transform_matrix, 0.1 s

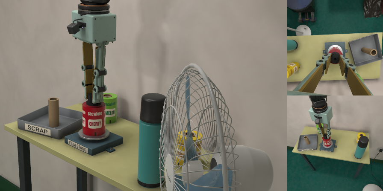R 780 493 166, 0 0 -100, 19 98 0, 33. Camera -95 -478 590, 71 63 -31, 67 -74 3
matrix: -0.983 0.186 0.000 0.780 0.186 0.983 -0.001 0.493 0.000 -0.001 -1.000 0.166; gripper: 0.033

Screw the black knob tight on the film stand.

matrix: -0.971 0.240 -0.001 0.781 0.240 0.971 0.000 0.492 0.001 0.000 -1.000 0.166; gripper: 0.054
